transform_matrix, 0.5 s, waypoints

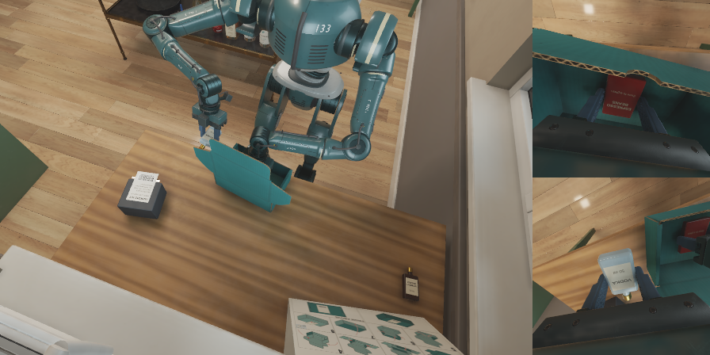R 404 -196 875, 21 -1 -98, 3 100 0, 47. L 427 -3 763, 18 -1 -98, 5 100 0, 58. Base. Camera 926 245 1722, -47 -19 -86, -44 90 4
right matrix: -0.977 0.030 0.209 0.404 0.029 1.000 -0.007 -0.196 -0.209 0.000 -0.978 0.875; gripper: 0.047
left matrix: -0.983 0.052 0.179 0.427 0.051 0.999 -0.007 -0.003 -0.179 0.003 -0.984 0.763; gripper: 0.058
base: 0.000 0.000 0.000

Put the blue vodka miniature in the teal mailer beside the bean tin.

right matrix: -0.977 0.030 0.209 0.404 0.029 1.000 -0.007 -0.197 -0.209 -0.001 -0.978 0.875; gripper: 0.037
left matrix: -0.982 0.051 0.179 0.423 0.051 0.999 -0.006 -0.002 -0.179 0.004 -0.984 0.791; gripper: 0.063
